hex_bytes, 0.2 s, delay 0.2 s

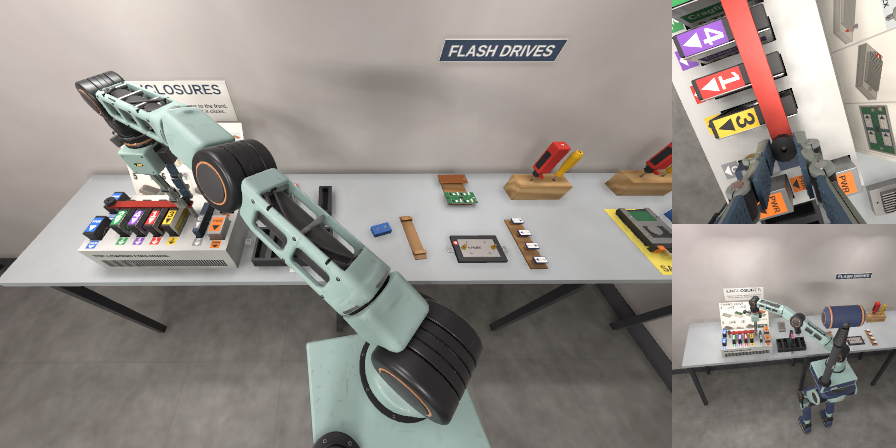R -436 495 475, 0 100 0, 5 0 100, 25. Base. Head -9 53. Camera 690, 0 79 61, 100 0 0

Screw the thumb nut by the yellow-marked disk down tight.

80B7FE8008077F9270BD4800800800800800
